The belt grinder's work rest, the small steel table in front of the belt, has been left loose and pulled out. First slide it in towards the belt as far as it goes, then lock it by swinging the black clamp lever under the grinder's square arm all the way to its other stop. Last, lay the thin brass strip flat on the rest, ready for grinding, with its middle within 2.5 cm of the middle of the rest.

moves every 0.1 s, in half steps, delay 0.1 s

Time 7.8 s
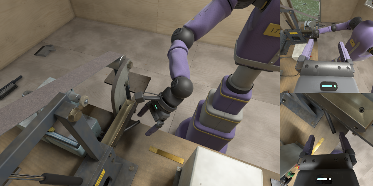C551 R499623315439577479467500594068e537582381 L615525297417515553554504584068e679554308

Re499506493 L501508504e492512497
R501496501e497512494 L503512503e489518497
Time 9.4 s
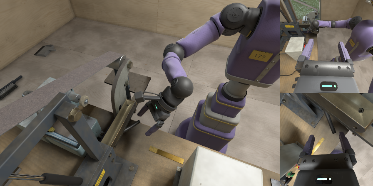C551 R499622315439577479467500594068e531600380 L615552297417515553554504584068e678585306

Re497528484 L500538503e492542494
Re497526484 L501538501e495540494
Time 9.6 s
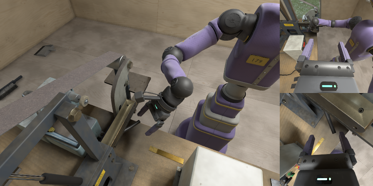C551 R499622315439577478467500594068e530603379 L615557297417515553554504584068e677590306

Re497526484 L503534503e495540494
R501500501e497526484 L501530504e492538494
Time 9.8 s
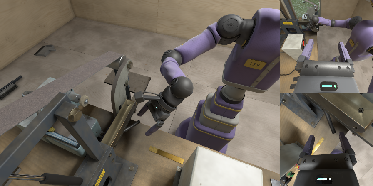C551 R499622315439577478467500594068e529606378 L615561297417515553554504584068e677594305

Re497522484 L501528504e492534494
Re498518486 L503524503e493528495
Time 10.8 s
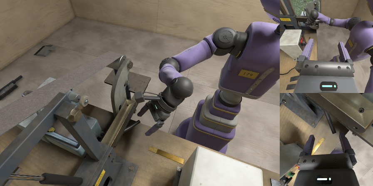C551 R499622315439577479467500594068e528611375 L615570297417515553554504584068e677603304

R486514496
R472526490e499494496
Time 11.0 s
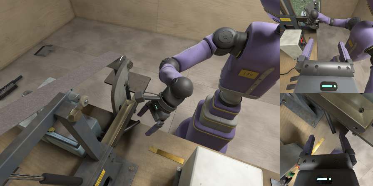C551 R498623314439577478467500594068e528612375 L615570297417515553554504584068e677603304

R472532484e499488493
R478528479e504490483
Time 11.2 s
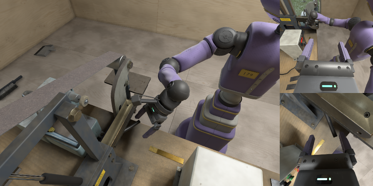C551 R495626313439577479467500594068e528610375 L615570297417515553554504584068e677603304

R501516472e507490472
R525506462499498501500e512492462
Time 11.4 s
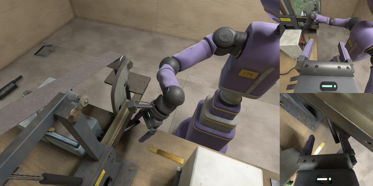C551 R493629310439577479467500594068e528609373 L615570297417515553554504584068e677603304

R531500453499496501500e516492455
R526500452e519488453
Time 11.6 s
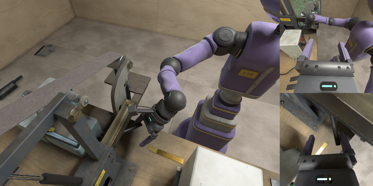C551 R495630305439576478466500594068e530608369 L615570297417515553554504584068e676603304

R519498450500496500500e522484450
R512496451e525482450
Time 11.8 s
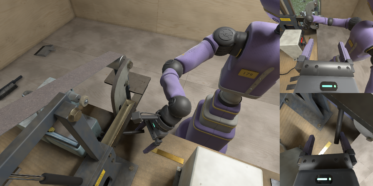C551 R497630300439576478466500594068e532607364 L615570297417515553554504584068e676603304

R505496461e523482457
R500496470499498501500
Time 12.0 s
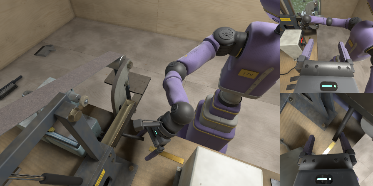C551 R498630295440577478465499594068e534605360 L615570297417515553554504584068e677603304

hold
R499496484
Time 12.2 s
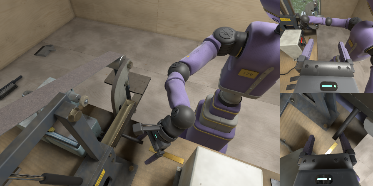C551 R497630294440577478466500594068e535604358 L615569298417515553555504584068e676603304

R502496485
hold
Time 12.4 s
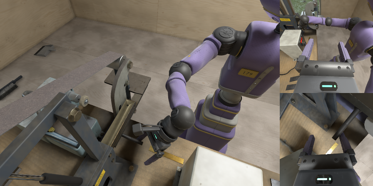C551 R497630294439577479466500594068e535604358 L615570298417515553554504584068e676603304

R505492487
R514482498
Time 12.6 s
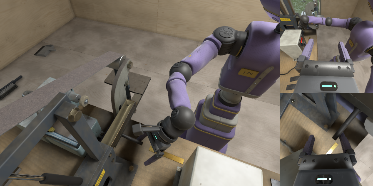C551 R497630294439577479467500594068e536604357 L615570298417515553554504584068e676603304

R525468510499490501500
R539458516501482501500 L507498505
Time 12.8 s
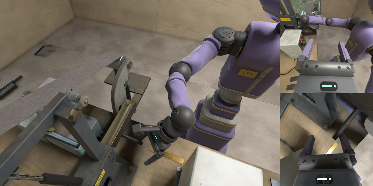C551 R498629294440577478465500594068e534604360 L614570297417515553554503584068e676603304

R549460515503472503500
R545484511504466502500
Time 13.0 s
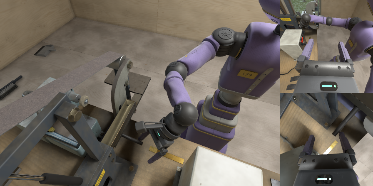C551 R503625295442577474458500591068e532604363 L615570297417515553554503584068e677603304

R531510507506464497495
R522520504506462497500
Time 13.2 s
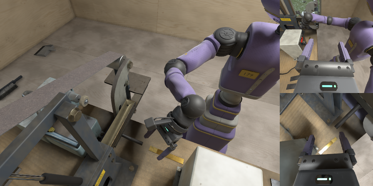C551 R507625295446577467447498584068e530605366 L616570297417515553554504584068e677603304

R523518501504462499500
R523514501504462499500
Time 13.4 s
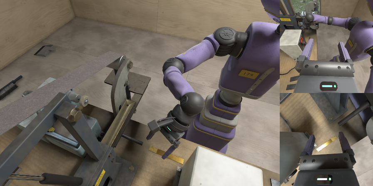C551 R509627295452579462435497576063e529606369 L615570297417515554555504584068e676603304

R521512500504462496500
R520512498504462496500
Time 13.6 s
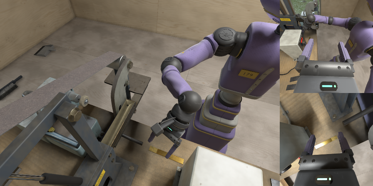C551 R512629295458580456424496565063e528606371 L615570297417515554555504584068e676603304

R518512499503462497500
R517512501503462497500
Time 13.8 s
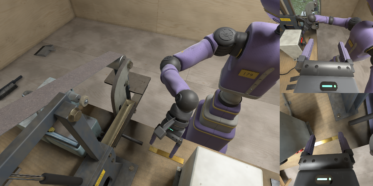C551 R514630295466581452415496553063e528607373 L615570297417515553554504584068e676603304

R514510501503464497500
R511508501501464499500
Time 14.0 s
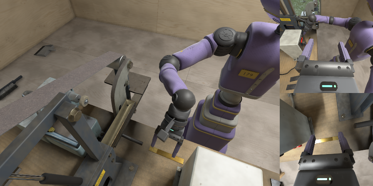C551 R515632295474582449409496540063e527607374 L615570297417515553554504584068e677603304

R511508503501462499500
R511508503503462497500
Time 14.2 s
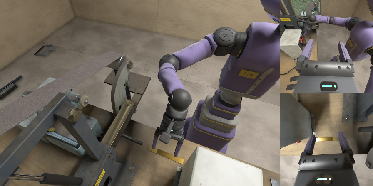C551 R516633294482582446404497527063e527607376 L615570297417515553554504584068e677603304

R511508503503462497500
R511508503501462499500
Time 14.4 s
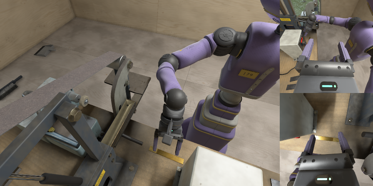C551 R518634295491583445401497512063e527607376 L615570297417515553554504584068e677603304

R510508505501464499500
R508510506501464499500
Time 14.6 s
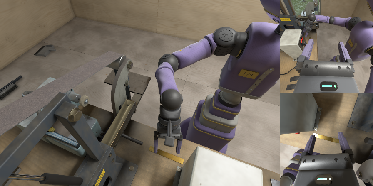C551 R519635295500584445400498498063e527607376 L615570297417515553554504584068e677603304

R508510506501462499500
R510510508501462499500
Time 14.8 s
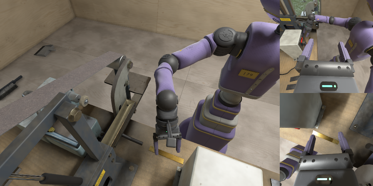C551 R519636295508584446401499484063e527608375 L615570297417515553554504584068e677603304

R511510509500462500500
R509512510500462500500
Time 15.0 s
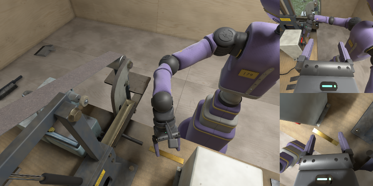C551 R520638296516584448405499469063e528608374 L615570297417515553554504584068e677603304

R511512512503462500500
R512514511503462500500
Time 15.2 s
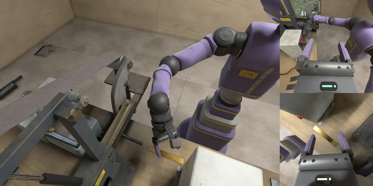C551 R521639297524584452411500455063e528608372 L615570297417515553554504584068e677603304

R512514513500462500500
R512516516500462500500
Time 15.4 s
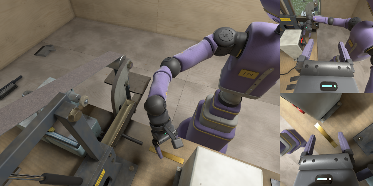C551 R522641297531584456418500443063e529608370 L615570297417515553554504584068e677603304

R512518516501462501500
R515520516501464501500
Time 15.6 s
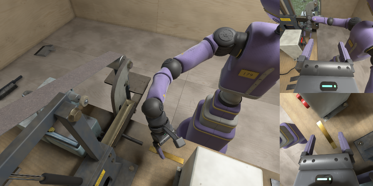C551 R523643299537584461428500431063e530608368 L615570297417515553554504584068e677603304

R516520518501464501500
R512516516501470501500
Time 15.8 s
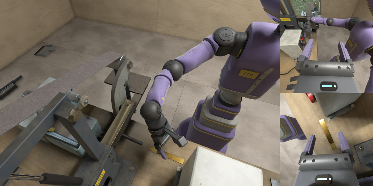C551 R524646300542585467438500422063e531608366 L615570297417515553554504584068e677603304

R511510512500480500500
R508504509500490500500
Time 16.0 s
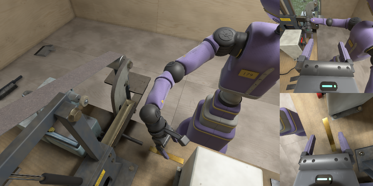C551 R525647302545585472446500416063e532608365 L615570297417515553554504584068e677603304

hold
hold
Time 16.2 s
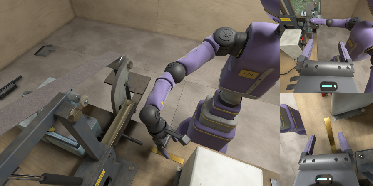C551 R526648302545585473449500414063e532608365 L615570297417515553554504584068e677603304

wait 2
R504498504
R505498506
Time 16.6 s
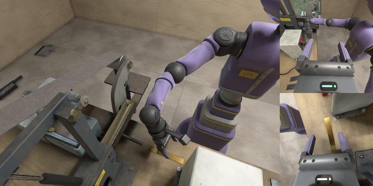C551 R526648302545585473449500414063e532608365 L615570297417515553554504584068e677603304

hold
hold
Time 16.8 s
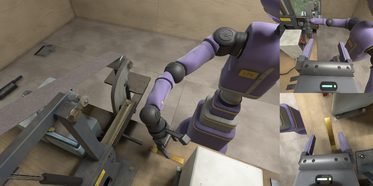C551 R526648302545585473449500414063e532609365 L615570297417515553554504584068e677603304

hold
R504518507
R505538509
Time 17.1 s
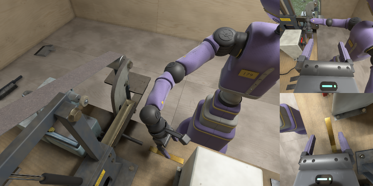C551 R526648302545585473449500414063e532609365 L615570297417515553554504584068e677603304

R505546509
R504546507
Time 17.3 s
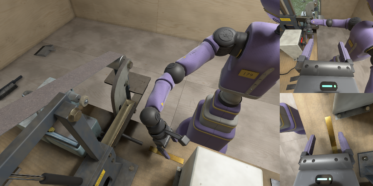C551 R526654303545585473449500414063e532612365 L615570297417515553554504584068e677603304

R503536506
R503522506
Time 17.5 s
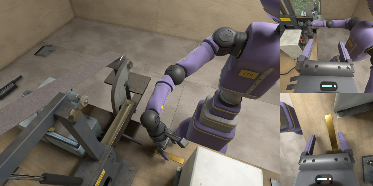C551 R526659303546585473449500414063e533613365 L615570297417515553554504584068e677603304

R504510504
hold
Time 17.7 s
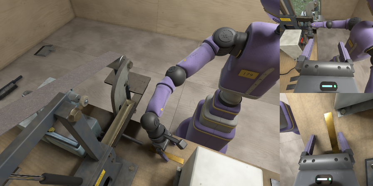C551 R526660303546585473449500414063e534613364 L615570297417515553554504584068e677603304

R504502504501500501460
R504502504500500500460
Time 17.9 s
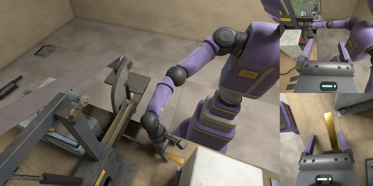C551 R526660303545585473449500414063e534613364 L615570297417515553554504584068e676603304

R504502504500500500460
R504502504500500500460
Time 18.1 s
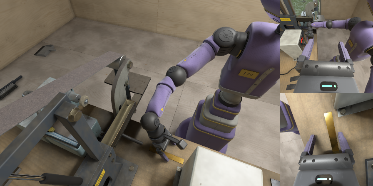C551 R526660303545585473449500414053e534613364 L615570297417515553554504584068e676603304

R504502504500500500460
R503502503500500500468
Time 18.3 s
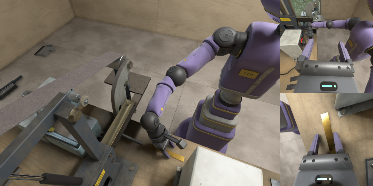C551 R526660304545585473449500414024e534614364 L615570297417515553554504584068e676603304

hold
hold
